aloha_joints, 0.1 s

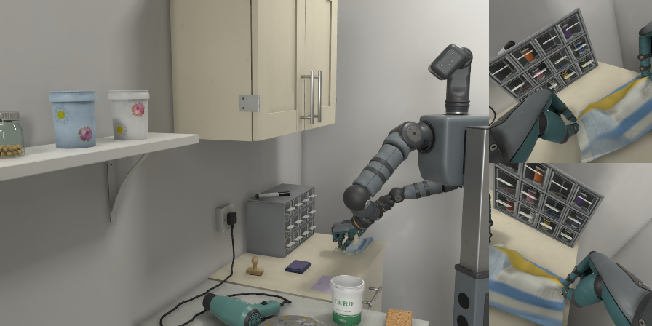R joints 45 12 -82 71 34 -24 33, 453 123 30, 2 30 -95, 73 65 22, 0, tips 15 34 124, 19 47 124, 6 45 62, -10 43 56, -22 42 51. L joints -23 52 -33 122 -30 -65 108, 321 267 30, 29 -3 -96, -78 -59 -22, 0, tips 16 -35 124, 17 -50 125, 6 -45 63, -10 -43 56, -22 -42 51. Torso joints 816. Camera -1285 1165 621, 94 -30 -15, -31 -95 -1
[-0.404, 0.906, -0.571, 2.128, -0.522, -1.142, 1.890, 0.00, 0.016, -0.035, 0.124, 0.017, -0.050, 0.125, 0.006, -0.045, 0.063, -0.010, -0.043, 0.056, -0.022, -0.042, 0.051, 0.788, 0.210, -1.424, 1.244, 0.596, -0.426, 0.575, 0.00, 0.015, 0.034, 0.124, 0.019, 0.047, 0.124, 0.006, 0.045, 0.062, -0.010, 0.043, 0.056, -0.022, 0.042, 0.051, 0.816]

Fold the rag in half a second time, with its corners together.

[-0.363, 0.937, -0.559, 2.108, -0.338, -1.102, 1.843, 0.00, 0.016, -0.045, 0.121, 0.019, -0.040, 0.122, 0.006, -0.045, 0.063, -0.010, -0.042, 0.056, -0.021, -0.041, 0.051, 0.887, 0.153, -1.538, 1.154, 0.770, -0.480, 0.555, 0.00, 0.016, 0.043, 0.121, 0.019, 0.038, 0.121, 0.006, 0.045, 0.062, -0.010, 0.043, 0.056, -0.022, 0.042, 0.051, 0.817]
